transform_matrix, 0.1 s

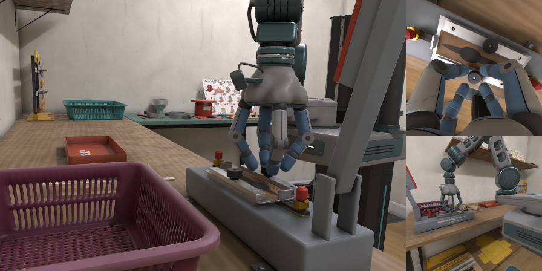R 469 253 104, 0 0 -100, -52 -86 0, 34, tips 0 -27 157, 27 0 157, 0 27 157, -27 0 157. Camera 871 664 230, -54 -83 -15, -84 54 3
matrix: 0.856 -0.517 -0.004 0.469 -0.517 -0.856 0.001 0.253 -0.003 0.001 -1.000 0.104; gripper: 0.034; thumb: 0.000 -0.027 0.157; index: 0.027 0.000 0.157; middle: 0.000 0.027 0.157; ring: -0.027 0.000 0.157

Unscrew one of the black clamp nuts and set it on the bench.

matrix: 0.857 -0.516 -0.003 0.469 -0.516 -0.857 0.001 0.254 -0.003 0.001 -1.000 0.099; middle: 0.000 0.026 0.157
